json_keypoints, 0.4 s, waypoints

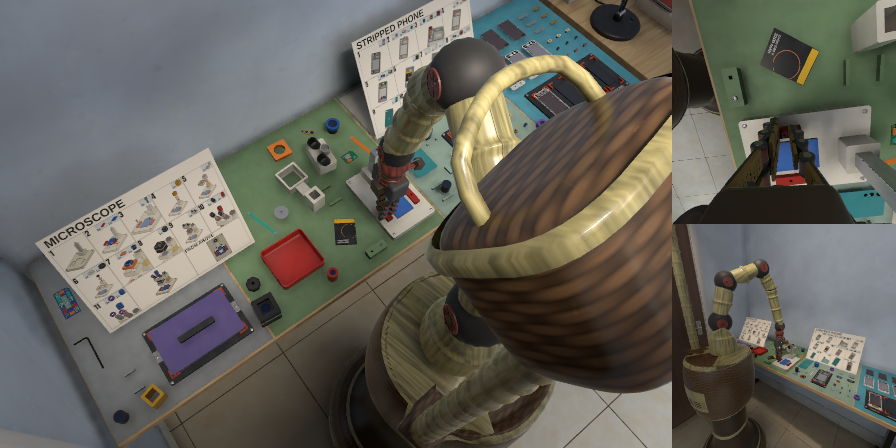R 391 -211 851, 0 0 -100, 96 -27 0, 14. Base. Camera 42 404 2092, 29 -35 -89, -73 -68 3
{"arm": {"points": [391.5, -211.2, 970.6, 374.7, -206.7, 850.6, 407.6, -216.0, 850.5]}, "base": [0.0, 0.0, 0.000]}

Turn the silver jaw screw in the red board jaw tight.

{"arm": {"points": [385.6, -212.4, 969.9, 372.3, -223.5, 849.9, 398.5, -201.6, 849.8]}, "base": [0.1, 0.2, 0.000]}
